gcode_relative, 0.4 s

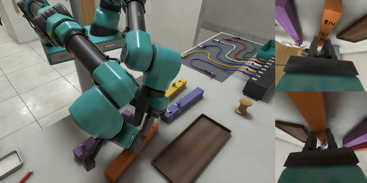R 870 -119 39, 6 45 -89, -89 -37 -25, 31. L 847 -74 72, 20 -44 -88, 92 40 2, 22. Camera 1138 -262 489, -66 39 -64, 50 86 1

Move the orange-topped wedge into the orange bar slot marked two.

T1 G91 G1 X0.0 Y0.0 Z0.0 A0.0 B0.0 C0.0 S0.0
T2 G91 G1 X2.0 Y-4.4 Z-15.7
